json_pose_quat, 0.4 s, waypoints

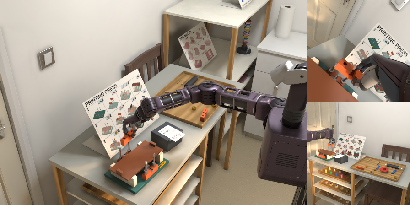R 686 -140 152, 1 3 -100, 96 -29 0, 16, tips 13 25 104, 20 54 105, 5 54 105, -8 35 47, -18 35 43. Base. Camera 216 1029 1153, 24 -80 -55, -96 -29 0
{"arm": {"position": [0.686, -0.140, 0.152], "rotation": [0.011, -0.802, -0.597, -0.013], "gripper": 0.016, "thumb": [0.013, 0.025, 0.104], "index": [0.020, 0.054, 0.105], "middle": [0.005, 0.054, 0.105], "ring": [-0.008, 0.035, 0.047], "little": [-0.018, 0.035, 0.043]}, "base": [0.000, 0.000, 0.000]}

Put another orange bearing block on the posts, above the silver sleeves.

{"arm": {"position": [0.698, -0.126, 0.142], "rotation": [0.011, -0.818, -0.575, -0.013], "gripper": 0.001, "thumb": [0.014, 0.035, 0.102], "index": [0.019, 0.048, 0.104], "middle": [0.005, 0.049, 0.103], "little": [-0.018, 0.034, 0.043]}}
